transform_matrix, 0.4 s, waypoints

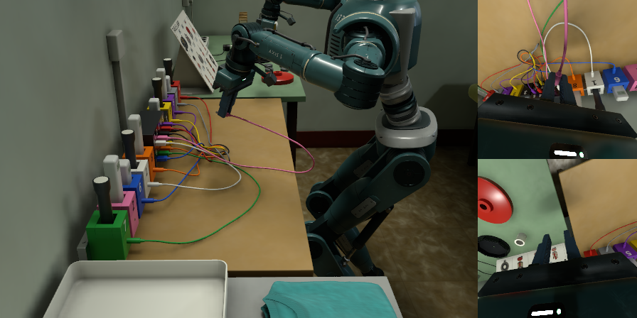R 433 -330 180, 22 3 -98, -15 99 0, 26. L 373 380 195, 33 -11 -94, 32 95 0, 11. Base. Camera 24 1534 638, 24 -87 -43, -97 -25 -2
right matrix: -0.965 -0.149 0.218 0.433 -0.146 0.989 0.031 -0.330 -0.220 -0.002 -0.976 0.180; gripper: 0.026
left matrix: -0.890 0.319 0.325 0.373 0.299 0.948 -0.110 0.380 -0.344 -0.001 -0.939 0.195; gripper: 0.011
base: 0.000 0.000 0.000

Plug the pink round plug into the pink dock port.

right matrix: -0.965 -0.149 0.218 0.433 -0.146 0.989 0.030 -0.330 -0.220 -0.002 -0.976 0.180
left matrix: -0.938 0.053 0.343 0.397 0.048 0.999 -0.025 0.530 -0.344 -0.007 -0.939 0.163; gripper: 0.000
